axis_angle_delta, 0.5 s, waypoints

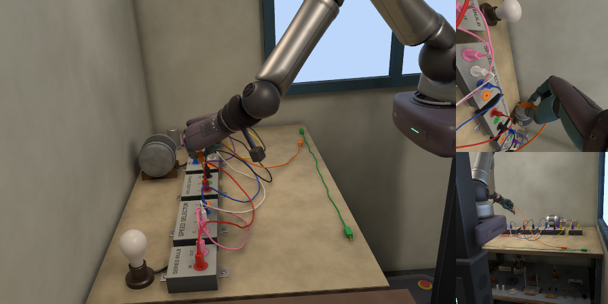R 668 73 184, 17 -70 -70, 97 24 0, 3, tips 15 33 125, 16 57 126, 7 45 62, -10 43 56, -22 42 51. Base. Camera 600 985 580, 0 -92 -40, -100 3 -8

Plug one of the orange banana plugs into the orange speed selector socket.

position: 1.8 -0.3 -5.1; rotation: -0.18 -0.98 -0.03 3.9; gripper: 0.0; thumb: 0.1 1.6 -0.5; index: 0.3 -1.6 -0.6; middle: 0.0 0.0 0.0; ring: 0.0 0.0 0.0; little: 0.0 0.0 0.0
base: 0.0 0.0 0.0
